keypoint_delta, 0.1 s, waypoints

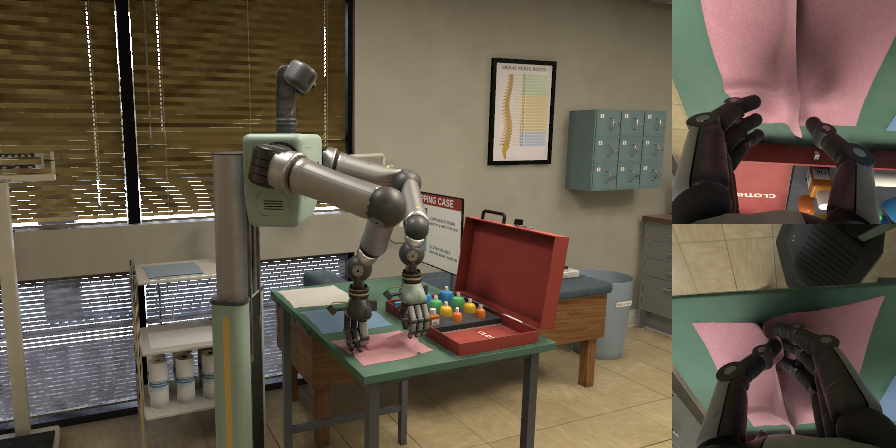R 65 610 1576, 0 100 0, -39 0 92, 0, tips 0 -12 146, 23 -3 145, 0 5 148, -23 -3 145. L 228 578 1633, 1 100 0, -38 0 93, 51, tips 0 35 145, 23 -34 147, 0 -33 147, -23 -31 147. Base. Camera 631, 0 15 99, 100 0 0

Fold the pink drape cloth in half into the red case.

R500500500500500500500500500t500513494i500499500m500489496r500499499 L499501500498499505502499494t500503500i500499500m500497500r500495500 B500500500
